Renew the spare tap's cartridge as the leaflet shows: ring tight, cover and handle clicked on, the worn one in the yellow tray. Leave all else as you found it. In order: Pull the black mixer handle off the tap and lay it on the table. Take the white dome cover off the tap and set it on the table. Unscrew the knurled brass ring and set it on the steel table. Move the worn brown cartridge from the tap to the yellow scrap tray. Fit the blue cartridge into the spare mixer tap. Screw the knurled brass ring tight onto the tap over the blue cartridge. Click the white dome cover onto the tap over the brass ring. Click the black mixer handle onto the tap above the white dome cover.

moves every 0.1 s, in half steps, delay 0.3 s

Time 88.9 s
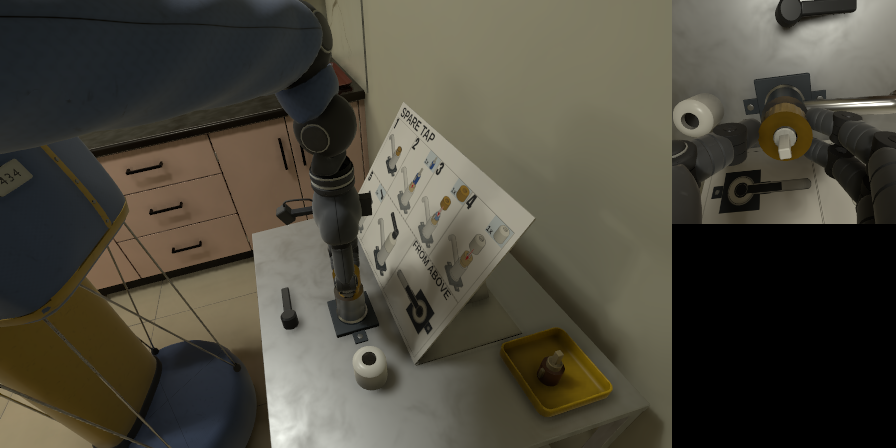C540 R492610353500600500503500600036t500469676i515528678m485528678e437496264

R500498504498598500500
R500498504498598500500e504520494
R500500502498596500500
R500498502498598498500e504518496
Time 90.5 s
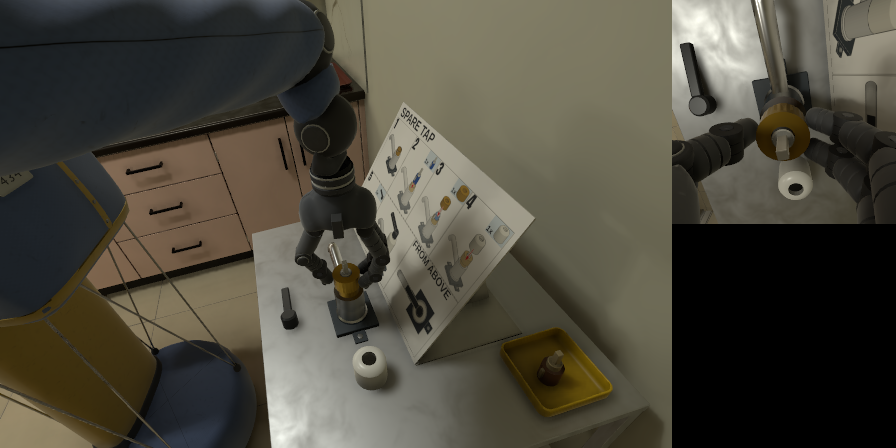C540 R492610353500600500600500504041t500466677i515529678m485529678e437500263

R498496502500402500500i500502500m500502500e496484506
R498498502500402500500t500501500i500502500
R498498502500400500500i500502500e496482506
R498498502502400500500m500501500
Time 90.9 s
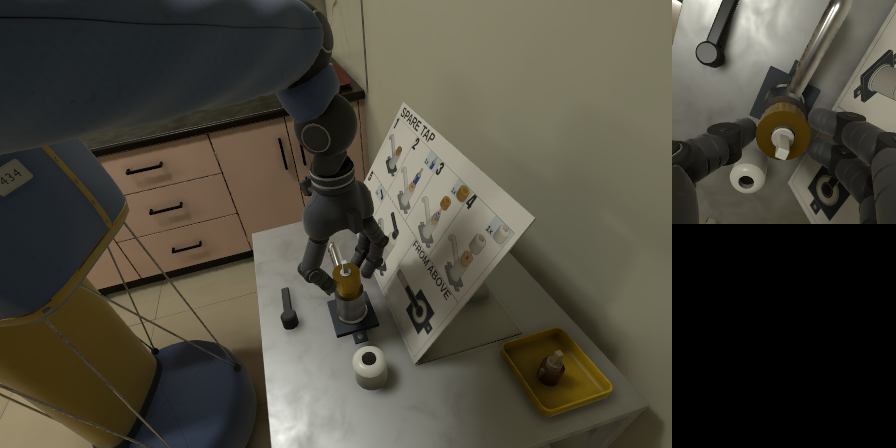C540 R492610353500600500575500566045t500464677i515531678m485532678e437496264

R498496502502398500500e497482508
R498496502500400500500
R498496502500400500500e497480512
R496498502500404500500e498494504
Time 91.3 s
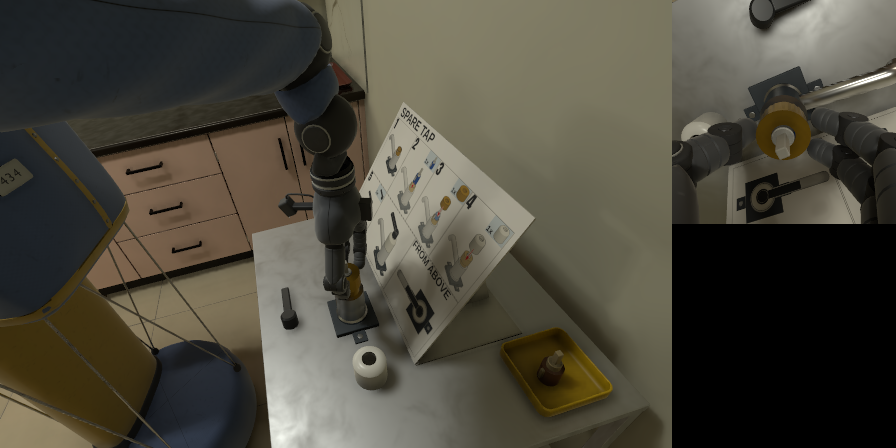C540 R492610353500600500511500599046t500465677i515533678m485533678e436492266

R498496500500408500500
R498498502500408500500
R498498502500404500500
R496498502500402500500e497484508
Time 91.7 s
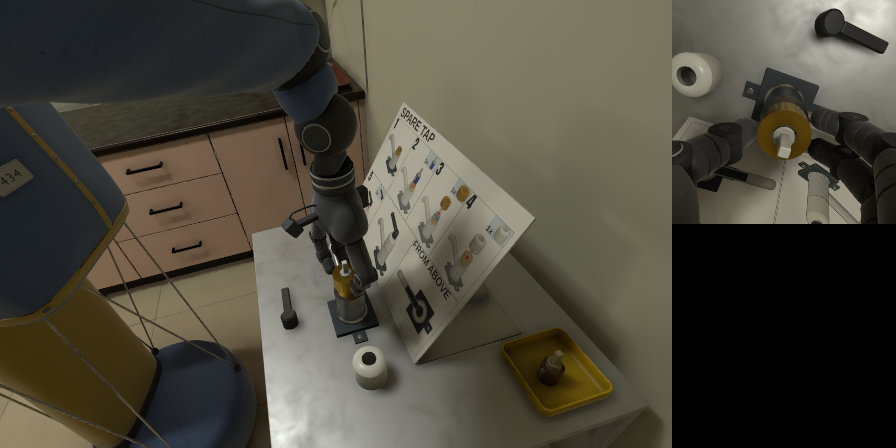C540 R492610353500600500443500582046t500465677i515533678m485533678e435488268

R496496502502400500500
R498494502502400500500e495478510
R498498500500398500500
R498498502500400500500
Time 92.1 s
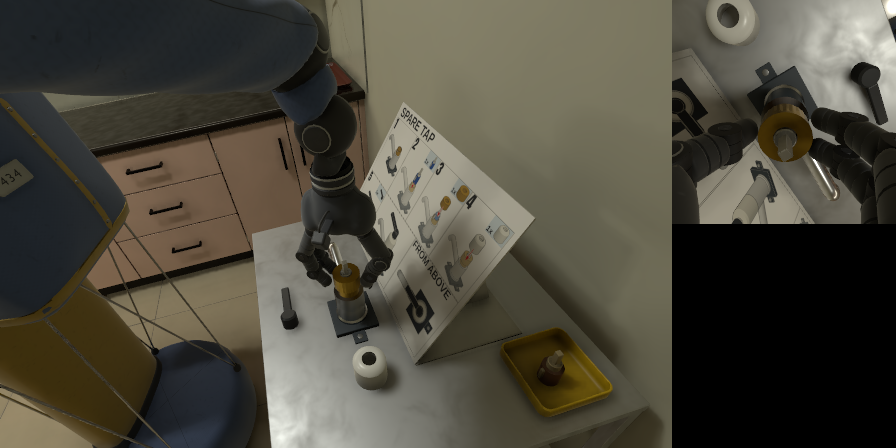C540 R492610353500600500403500525046t500465677i515533678m485533678e434485269

R498498502500400500500e495480512
R498496502502398500500
R498496502502400500500e495478514
R498496502502400500500
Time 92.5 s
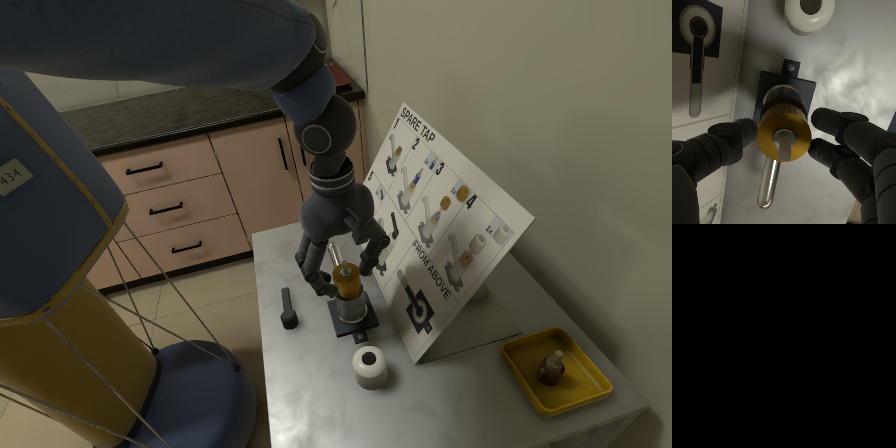C540 R492610353500600500412500453046t500465677i515533678m485533678e433480272

R498496502500400500500
R498498500500400500500e495478520
R498496502502400500500
R498496502502398500500
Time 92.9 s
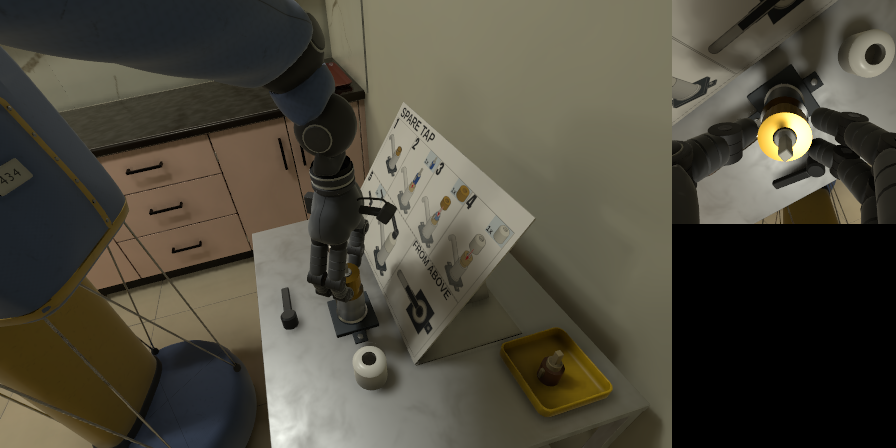C540 R492610353500600500467500406046t500465677i515533678m485533678e432474275

R498496502500400500500e495476522
R498496502500400500500
R498498502500400500500e496476526
R498498500502428500500
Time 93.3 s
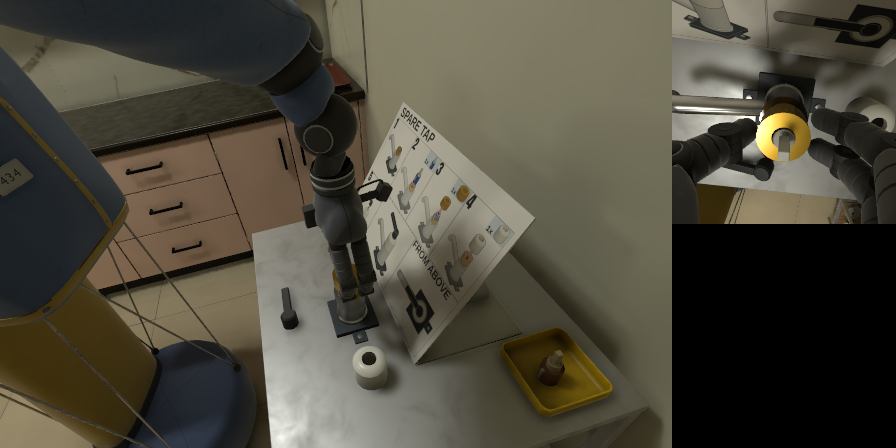C540 R492610353500600500539500408046t500465677i515533678m485533678e430469279

R496496502500470500500
R496498500500494500500
R498498502
Rt500502500i500499500m500499500
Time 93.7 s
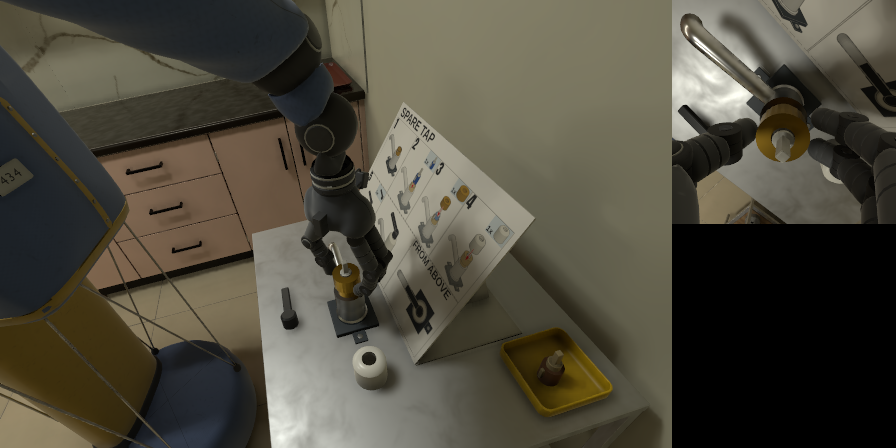C540 R492610353500600500584500446046t500465677i515533678m485533678e429463284

Rt500501500i500495500m500495500
hold
Ri500495500m500495500
Ri500495500m500495500
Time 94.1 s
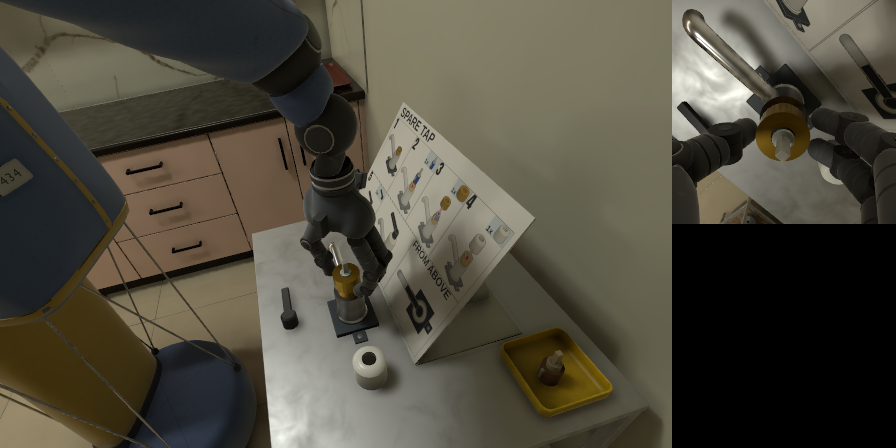C540 R492610353500600500585500447045t500465677i515533678m485533678e429463284

Ri500495500m500495500
Rt500502500i500499500m500499500
Rt500509498i500495498m500495498
Rt500516496i500491497m500490497
